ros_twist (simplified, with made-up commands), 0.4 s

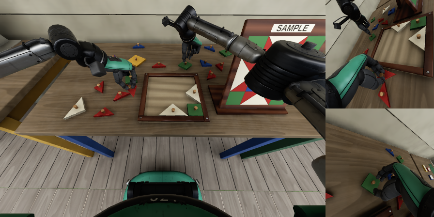R 733 -131 59, -2 0 -100, 78 -62 -1, 28, tips 15 25 124, 24 68 126, 6 68 125, -10 41 66, -22 39 59. L 495 138 84, 0 0 -100, -67 74 0, 6, tips 15 -35 124, 24 -56 126, 6 -55 125, -10 -42 58, -21 -41 52. Base. Head 0 44. Camera 171 1 404, 55 0 -83, 0 -100 0

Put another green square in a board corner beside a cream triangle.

right_twist: {linear: {x: 0.012, y: -0.003, z: -0.012}, angular: {x: 0.00, y: -0.01, z: -0.06}}
right_gripper: {position: 0.028}
right_thumb: {thumb_x: 0.000, thumb_y: 0.000, thumb_z: 0.000}
right_index: {index_x: 0.000, index_y: 0.000, index_z: 0.000}
right_middle: {middle_x: 0.000, middle_y: 0.000, middle_z: 0.000}
right_ring: {ring_x: 0.000, ring_y: 0.000, ring_z: 0.000}
right_little: {little_x: 0.000, little_y: 0.000, little_z: 0.000}
left_twist: {linear: {x: -0.092, y: -0.296, z: -0.003}, angular: {x: 0.00, y: 0.00, z: 0.10}}
left_gripper: {position: 0.000}
left_thumb: {thumb_x: 0.000, thumb_y: 0.000, thumb_z: 0.000}
left_index: {index_x: 0.000, index_y: 0.000, index_z: 0.000}
left_middle: {middle_x: 0.000, middle_y: 0.000, middle_z: 0.000}
left_ring: {ring_x: 0.000, ring_y: 0.000, ring_z: 0.000}
left_little: {little_x: 0.000, little_y: 0.000, little_z: 0.000}
cmd_vel: {linear: {x: 0.000, y: 0.000}, angular: {z: 0.000}}
head: {pan: 0.00, tilt: 0.00}
